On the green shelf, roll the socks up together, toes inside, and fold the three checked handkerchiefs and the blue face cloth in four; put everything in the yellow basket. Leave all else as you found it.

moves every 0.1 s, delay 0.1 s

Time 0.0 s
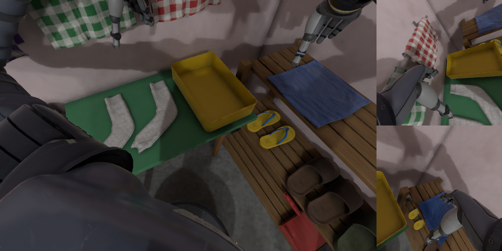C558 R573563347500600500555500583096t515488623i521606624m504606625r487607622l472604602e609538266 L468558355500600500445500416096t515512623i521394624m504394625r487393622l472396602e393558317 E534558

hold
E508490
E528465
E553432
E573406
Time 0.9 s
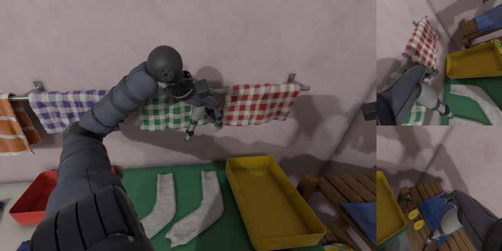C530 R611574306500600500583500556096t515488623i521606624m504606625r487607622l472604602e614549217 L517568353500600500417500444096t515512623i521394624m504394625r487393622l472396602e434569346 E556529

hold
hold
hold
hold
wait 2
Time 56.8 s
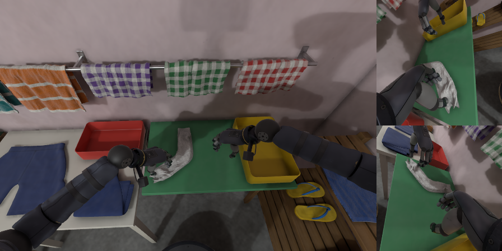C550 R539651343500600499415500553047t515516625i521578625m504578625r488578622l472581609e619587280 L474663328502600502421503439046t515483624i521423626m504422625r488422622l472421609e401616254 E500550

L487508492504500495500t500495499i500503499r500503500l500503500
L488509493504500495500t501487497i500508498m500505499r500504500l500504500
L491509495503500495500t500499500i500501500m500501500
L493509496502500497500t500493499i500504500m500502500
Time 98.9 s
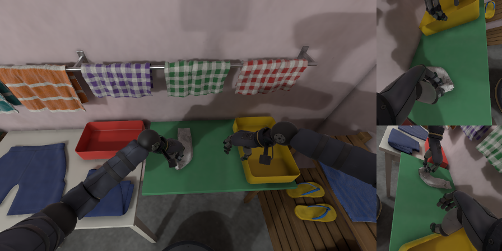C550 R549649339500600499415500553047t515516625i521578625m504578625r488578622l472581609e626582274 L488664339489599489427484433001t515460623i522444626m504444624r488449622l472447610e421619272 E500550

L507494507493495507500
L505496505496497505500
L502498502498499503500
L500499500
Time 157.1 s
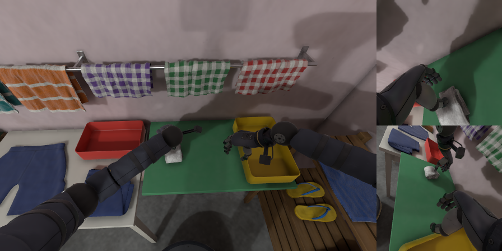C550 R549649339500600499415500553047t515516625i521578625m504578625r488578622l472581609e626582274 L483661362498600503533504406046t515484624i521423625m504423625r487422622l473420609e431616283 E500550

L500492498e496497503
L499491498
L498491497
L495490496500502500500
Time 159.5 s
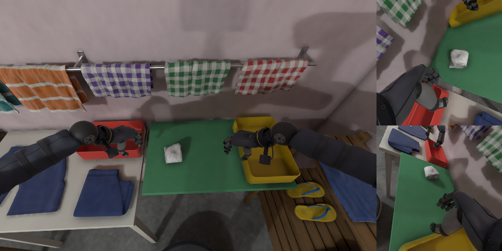C550 R549649339500600499415500553047t515516625i521578625m504578625r488578622l472581609e626582274 L445646343500600500436500423046t515484624i521423625m504423625r487422622l473420609e379587264 E500550

L499500499500501499500
hold
hold
R493500502500503500500t500498500i500502500m500502500r500502500l500502500
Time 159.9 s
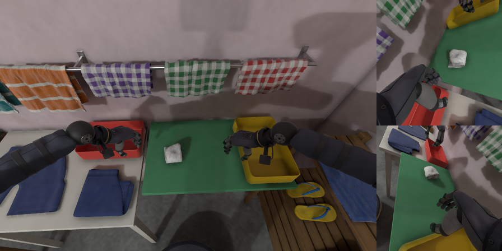C550 R549649339500600499415500553047t515516625i521578625m504578625r488578622l472581609e626582274 L444646342501600500434501425046t515484624i521423625m504423625r487422622l473420609e378586263 E500550

R484500503500507500500t500496500i500504500m500504500r500504500l500504500
R475500505500511500500t500496500i500504500r500504500
R468499507501514500500t500496500i500503500m500503500r500504500l500503500
R465499508501515499500t500496500i500504500m500504500r500504500l500503500
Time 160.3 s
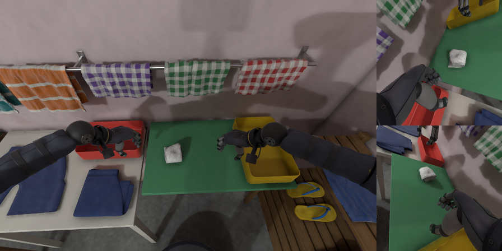C550 R541649340500600499422500563054t515512625i521582625m504582625r488582622l472585609e622585276 L444646342501600500434501425046t515484624i521423625m504423625r487422622l473420609e378586264 E500550

R465500508500515500500t500496500l500503500
R465500508500515500500t500495500i500505500m500505500r500505500l501502500
R465500508500515500500l501503499e470519516
R466500508501516500500t500495500i500505500m500505500r500505500l500505499e467518516
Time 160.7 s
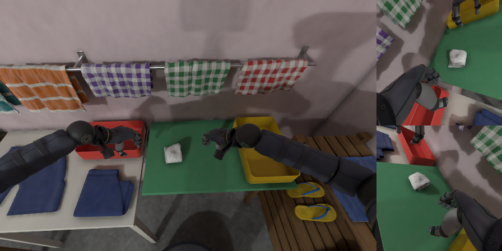C550 R525649344500600499439500579064t515507625i521587625m504587625r488587622l472588609e611595282 L444646342501600500434501425046t515484624i521423625m504423625r487422622l473420609e378586264 E500550

R466500508501516500500t500496500l500504499
R466500507500515500500t500495500i500505500m500505500r500505500l500504499
R467501506500514499500t500496500l500503499
R468503506500513499500t500495500i500504500m500504500r500504500l500504499
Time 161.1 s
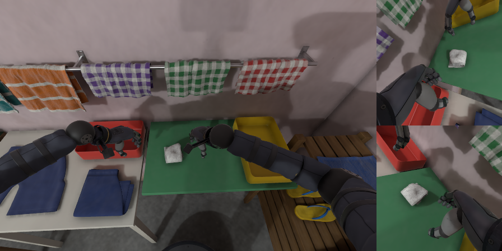C550 R510649347500600500459500591075t515502625i521592625m504592625r488593622l472593608e596603289 L444646342501600500434501425046t515484624i521423625m504423625r487422622l473420609e378586264 E500550

R470505505501510500500t500496500i500504500m500504500r500504500l500504498
R473507505501508500500t500497500m500504500
R474509504500507500500t500497500i500504500m500504500r500504500l500504498
R475510503500506500500
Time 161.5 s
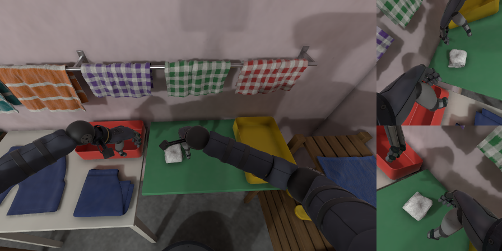C550 R497651349500600500474500597084t515497625i521596625m504597625r487597622l473595607e579608292 L444646342501600500434501425046t515484624i521423625m504423625r487422622l473420609e378586264 E500550

R476510503500505500500t500497500i500503500m500503500r500503500l499505498e473502504
R478511503500506500500e475501503
R481511503501506500500
R486512502
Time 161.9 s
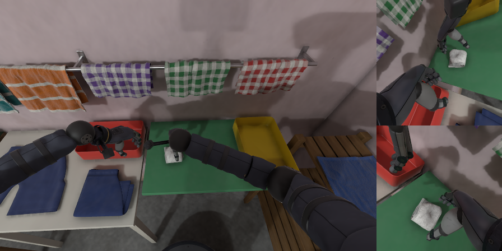C550 R487656351501600499483501599091t515494625i521600625m504600625r487600622l472599605e567609293 L444646342501600500434501425046t515484624i521423625m504423625r487422622l473420609e378586264 E500550

R491512501500501500500
R496513500
R498514500
R500514500
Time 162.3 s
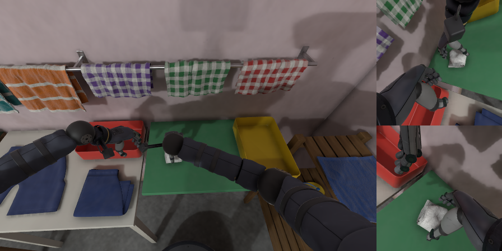C550 R483662351501600500485501599091t515494625i521600625m504600625r487600622l472600605e561611292 L444646342501600500434501425046t515484624i521423625m504423625r487422622l473420609e378586264 E500550

R500513500
R500514500
R500513500
R500511499
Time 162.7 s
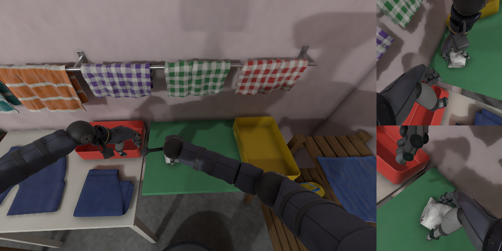C550 R483668351501600500485501599091t515494625i521600625m504600625r487600622l472600605e559612291 L444646342501600500434501425046t515484624i521423625m504423625r487422622l473420609e378586264 E500550

R500508499
hold
hold
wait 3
Rt500501500i500498500m500499500r500498500l500499501
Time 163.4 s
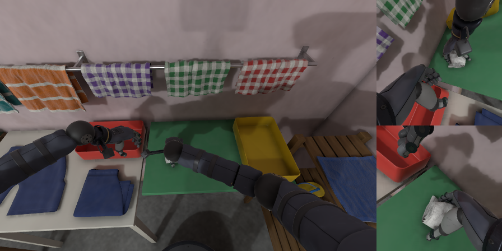C550 R483671351501600500485500599091t515494625i521600625m504600625r487600622l472600605e559613290 L444646342501600500434501425046t515484624i521423625m504423625r487422622l473420609e378586264 E500550

Rt500506501i500496501m500498500
Rt500501500i500499500m500499500
Rt500505501i500497501m500498501r500494500l500495502
Rt500498500i500501500r500495500l500497502
Rt500503500i500498500m500498500r500496500l500497502
R500501501t500506501i500497501m500498500
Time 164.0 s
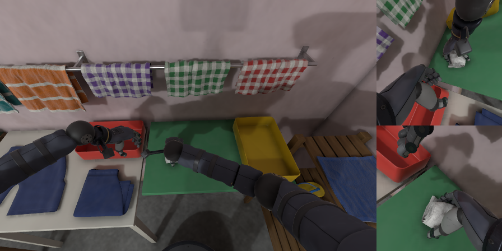C550 R483671351501600500485500599084t515498625i521597626m504598626r488594622l472596607e559613290 L444646342501600500434501425046t515484624i521423625m504423625r487422622l473420609e378586264 E500550

hold
R500500500t500497499i500500499r500503500l500503499
Rt500496499i500503499r500499500l500499500
Rt500501500i500501500m500499500
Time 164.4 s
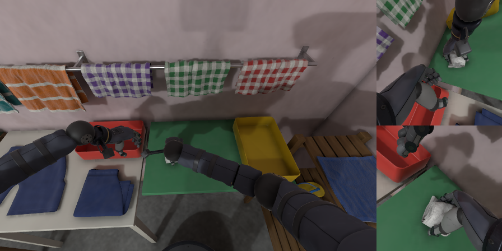C550 R483671351501600500485500599078t515502626i521594627m504596626r488594622l472595607e559613290 L444646342501600500434501425046t515484624i521423625m504423625r487422622l473420609e378586264 E500550

Rt500506501i500498501m500498500r500497500l500497501
Rt500499499i500498499r500501500l500502500
Rt500498499
Ri500500499
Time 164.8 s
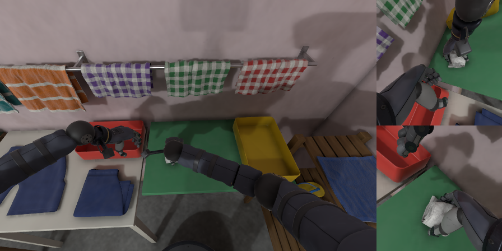C550 R483671351501600500485500599076t515503626i521594626m504594626r488593622l472594607e559613290 L444646342501600500434501425046t515484624i521423625m504423625r487422622l473420609e378586264 E500550

Rt500501500m500498500r500496500l501496502
Rt500506501i500497501m500496500r500495500
Rt500498500i500499500m500500499r500497500l500499501
Rt500502500i500497500m500500499r500498500l500499501
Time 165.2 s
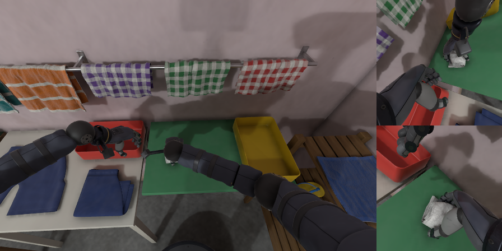C550 R483671351501600500485500599076t515502625i521593626m504592626r488591622l473591608e559613290 L444646342501600500434501425046t515484624i521423625m504423625r487422622l473420609e378586264 E500550

Rt500505500i500496500m500499500r500498500
Rm500499500
Rt500506500i500497500m500498500r500498500l500499500
Rt500504500i500497500m500498500r500497500l500498500
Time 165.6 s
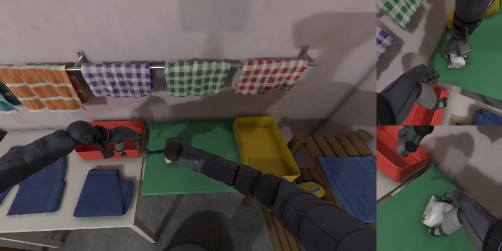C550 R483671351501600500485500599068t515507625i521589626m504591625r488588622l473590609e559613290 L444646342501600500434501425046t515484624i521423625m504423625r487422622l473420609e378586264 E500550

Rt500503500i500497500m500497500l500497500
Rt500504499i500497500m500497500r500497500l500497500
Ri500497500m500497500r500497500l500497500
Rt500504499i500496500m500496500r500496500l500497500
Rt500505500i500494500m500494500r500494500l500495500
Rt500506500i500494500m500494500r500494500l500495500
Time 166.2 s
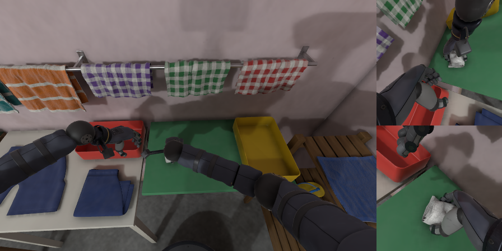C550 R483671351501600500485500599058t515512624i521584626m504586625r488583622l473585609e559613290 L444646342501600500434501425046t515484624i521423625m504423625r487422622l473420609e378586264 E500550

Rt501506500i500494500m500494500r500494500l500495500
Rt500506499i500495499m500495500r500494500l500495500
Rt500506499i500494499m500494500r500494500l500494500
Rt500506499i500495499m500495500r500495500l500494500
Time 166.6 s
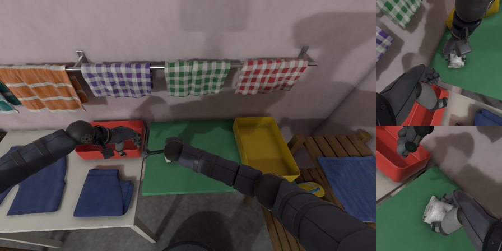C550 R483671351501600500485500599044t515519624i521576626m504579625r488576622l473578609e559613290 L444646342501600500434501425046t515484624i521423625m504423625r487422622l473420609e378586264 E500550

Ri500496500m500496500r500496500
Rt500505500i500496500m500496500r500496500l500496500
Rr500496500l500497500
Rt500505500i500496500m500496500r500496500l500496500
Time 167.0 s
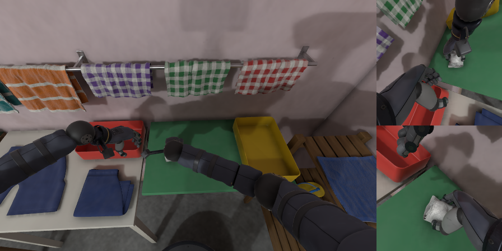C550 R483671351501600500485500599033t515524624i521571625m504573625r488570622l473572609e559613290 L444646342501600500434501425046t515484624i521423625m504423625r487422622l473420609e378586264 E500550

Rt500505499i500496499m500496499r500496500l500496500
Rt500503500i500497500m500497500r500496500l500496500
Rt500501500m500498500l500497500
Rt500499500r500498500
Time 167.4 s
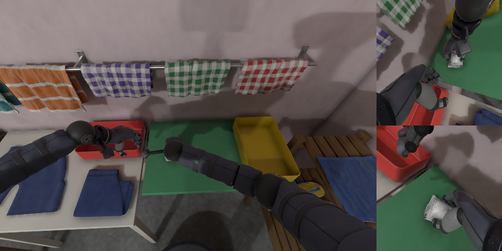C550 R483671351501600500485500599025t516528624i521567624m504569625r488566622l472567609e559613290 L444646342501600500434501425046t515484624i521423625m504423625r487422622l473420609e378586264 E500550

Rm500498500r500497500l500498500
hold
Rt499500500
hold
Rt499499500
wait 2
R501498500
